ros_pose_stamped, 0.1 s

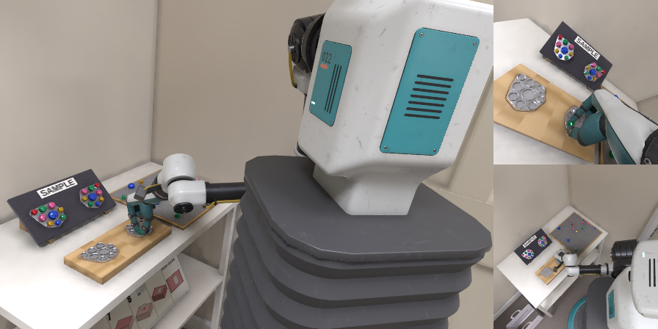R 325 -354 41, 0 0 -100, 71 -70 0, 2, tips 15 33 125, 16 56 126, 6 45 63, -10 43 56, -22 42 51. Base. Camera 316 467 591, -27 -88 -38, -96 23 15
pose: {position: {x: 0.3255, y: -0.3536, z: 0.0413}, orientation: {x: 0.923, y: 0.386, z: 0.001, w: 0.000}}
gripper: {position: 0.0023}
thumb: {thumb_x: 0.0153, thumb_y: 0.0330, thumb_z: 0.1246}
index: {index_x: 0.0160, index_y: 0.0557, index_z: 0.1258}
middle: {middle_x: 0.0063, middle_y: 0.0449, middle_z: 0.0630}
ring: {ring_x: -0.0099, ring_y: 0.0430, ring_z: 0.0559}
little: {little_x: -0.0218, little_y: 0.0420, little_z: 0.0512}
base: {forward: 0.0000, left: 0.0000, turn_left: 0.000}

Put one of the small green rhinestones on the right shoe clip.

pose: {position: {x: 0.3255, y: -0.3536, z: 0.0404}, orientation: {x: 0.923, y: 0.386, z: 0.000, w: -0.001}}
gripper: {position: 0.0072}
thumb: {thumb_x: 0.0153, thumb_y: 0.0290, thumb_z: 0.1246}
index: {index_x: 0.0150, index_y: 0.0607, index_z: 0.1258}
middle: {middle_x: 0.0063, middle_y: 0.0449, middle_z: 0.0628}
ring: {ring_x: -0.0101, ring_y: 0.0433, ring_z: 0.0556}
little: {little_x: -0.0211, little_y: 0.0411, little_z: 0.0512}
